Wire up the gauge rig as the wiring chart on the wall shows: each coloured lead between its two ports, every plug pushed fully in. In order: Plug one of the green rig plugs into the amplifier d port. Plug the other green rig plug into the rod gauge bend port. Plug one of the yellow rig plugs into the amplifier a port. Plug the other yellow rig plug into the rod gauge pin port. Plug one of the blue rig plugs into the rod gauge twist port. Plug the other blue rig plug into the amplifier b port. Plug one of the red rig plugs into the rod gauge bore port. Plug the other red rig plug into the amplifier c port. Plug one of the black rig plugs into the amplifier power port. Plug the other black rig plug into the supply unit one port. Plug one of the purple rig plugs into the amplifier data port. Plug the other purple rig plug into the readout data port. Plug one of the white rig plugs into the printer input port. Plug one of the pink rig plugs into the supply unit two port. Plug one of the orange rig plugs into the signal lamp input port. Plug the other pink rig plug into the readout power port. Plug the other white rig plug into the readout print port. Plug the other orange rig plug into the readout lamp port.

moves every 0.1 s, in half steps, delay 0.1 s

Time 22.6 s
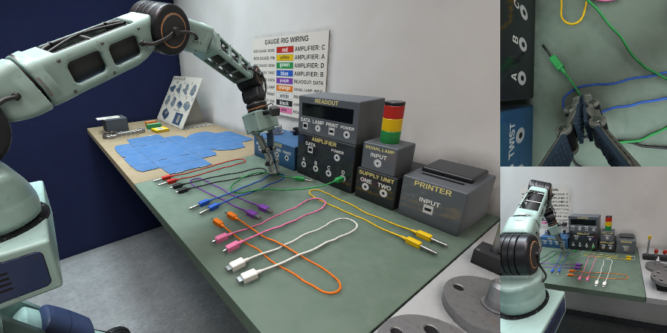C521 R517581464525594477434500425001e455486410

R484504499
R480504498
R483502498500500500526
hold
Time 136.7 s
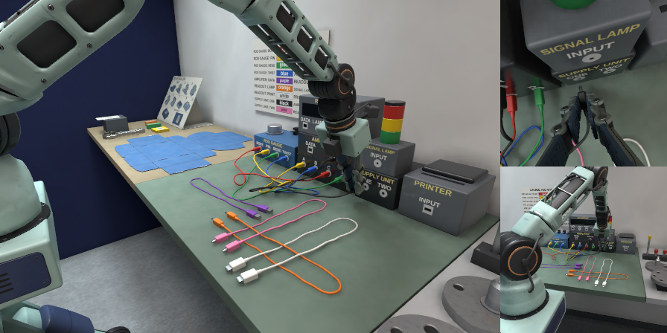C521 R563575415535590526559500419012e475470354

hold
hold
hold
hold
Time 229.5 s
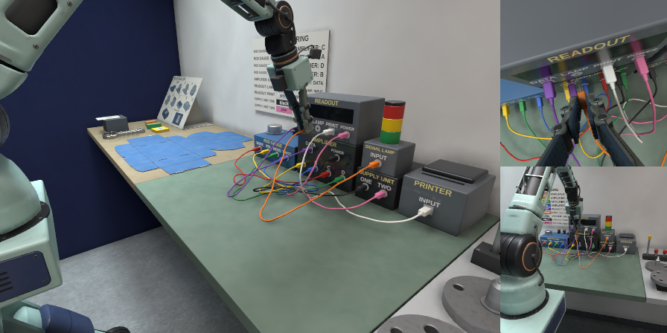C521 R537544450534591524557500418012e451453379

R507498504
R507498507
R506500506
R506502506
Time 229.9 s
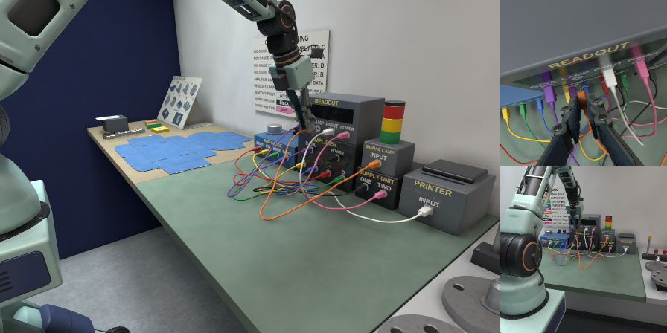C521 R538544451534591524557500418012e452454380

R509500505
R510500507
R510500507
R510500507
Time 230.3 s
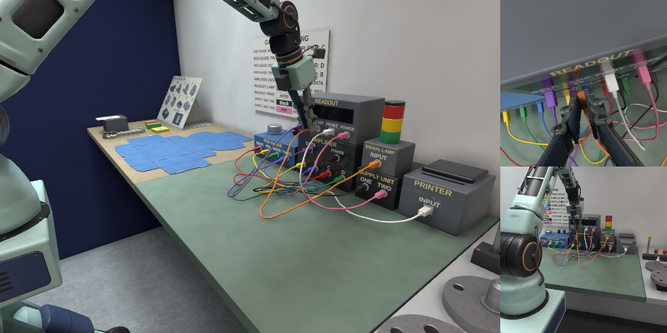C521 R540544452534591523557500418012e453456381

R510500507
R511500508
R513498507
R514500508
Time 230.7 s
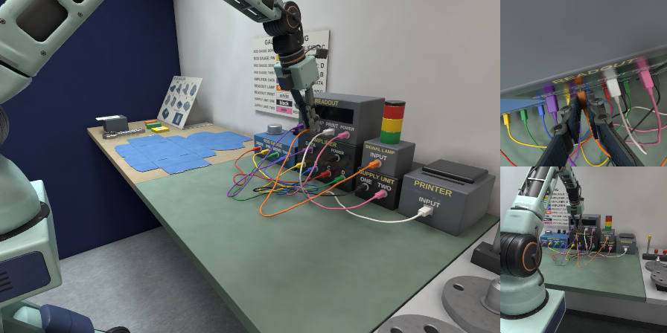C521 R542544453533591523557500418012e455457382

R517500511
R517500511
R517500511
R520500514
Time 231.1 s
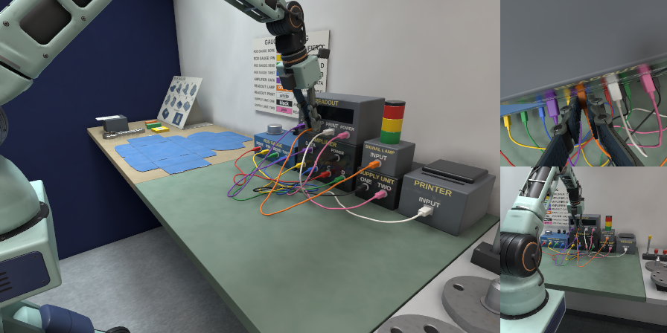C521 R543544454533592523557500418012e456459383

R524500515
R504502501501500499500
hold
hold
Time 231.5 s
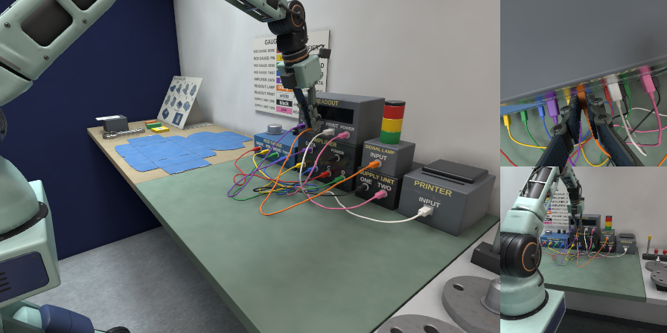C521 R543544454532592522557500418012e456459383

hold
hold
hold
R503500500501502496500
R501500499
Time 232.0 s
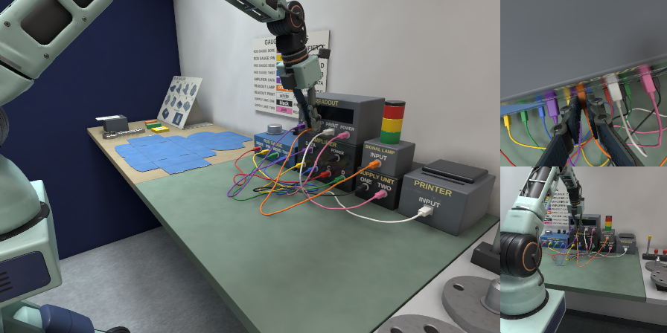C521 R543544454533591523557500418012e455458383

hold
R501498499
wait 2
R501498499500500500516
hold
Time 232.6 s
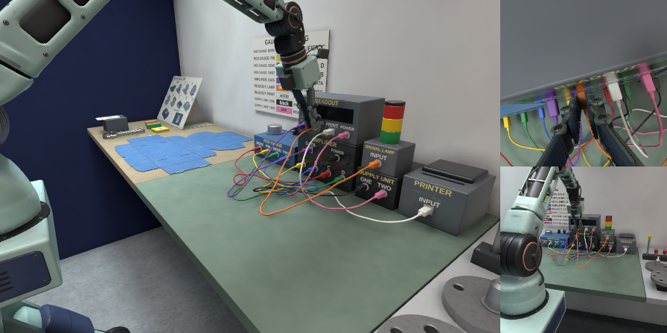C521 R543544454534591523557500418013e455458382

hold
hold
hold
hold
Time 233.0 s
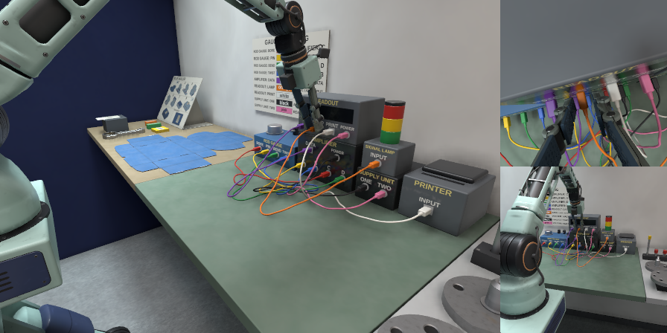C521 R543544454534591523556500417028e455458382

R494496497
R484486490
R474474484
R468466478
R463466473499500501503
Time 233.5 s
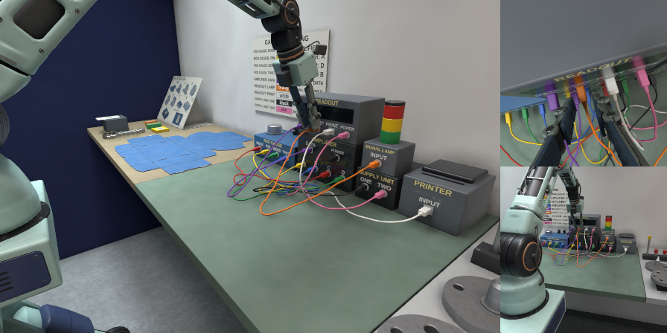C521 R539540451534591523557500417028e450452379

R455468468497500503500
R450472463496500504505
R445476462494500506500
R443478459496498507504
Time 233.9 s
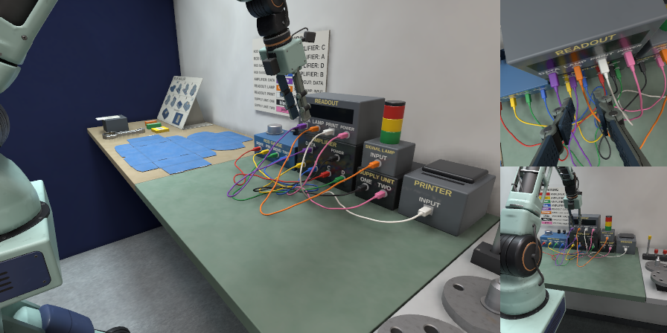C521 R530534445533592522557500417034e444446374

R441478457495498509500
R438478455495500509505
R435478458495500509500
R437478456495498509504
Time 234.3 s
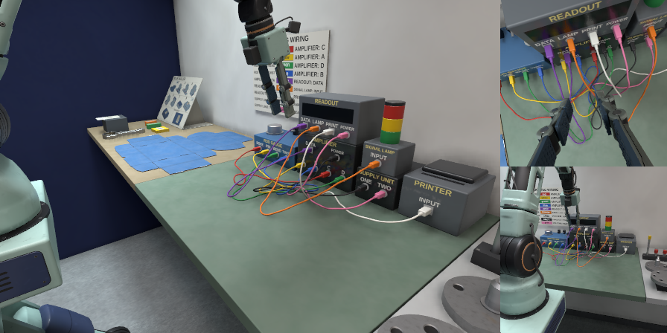C521 R516529435528594519557500418043e431437366

R438478455492498509500
R445482462493500507500
R461488474496500507500
R478494485
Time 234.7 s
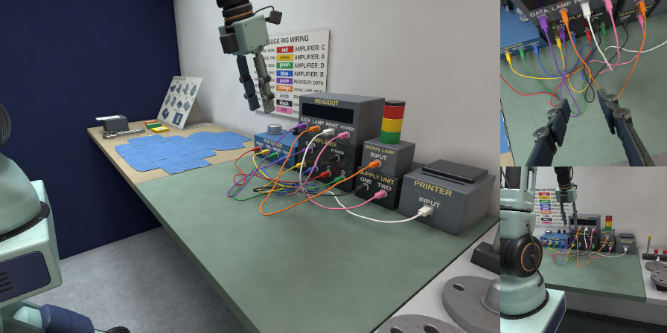C521 R504525427524596516558499418047e423434361

hold
hold
R500500500
hold
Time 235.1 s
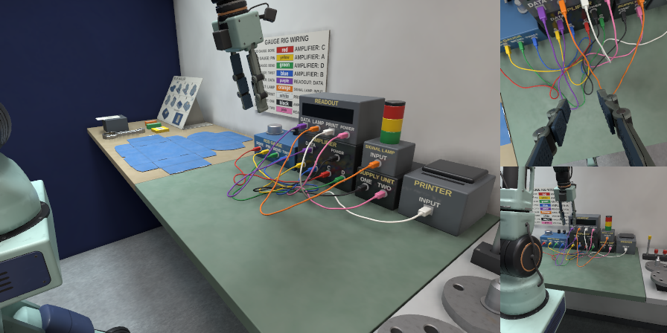C521 R501524425521596515558500418047e422433360

hold
hold
hold
hold
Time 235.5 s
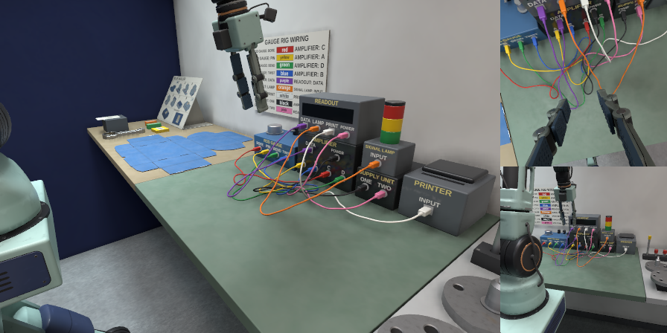C521 R501524425521597515558500418047e422433360

hold
hold
hold
hold
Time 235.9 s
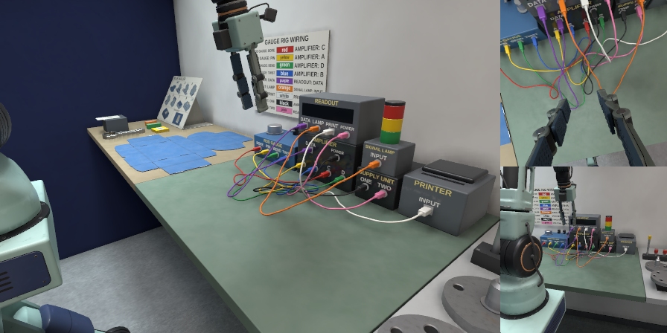C521 R501524425521597515558500418047e422433360

done
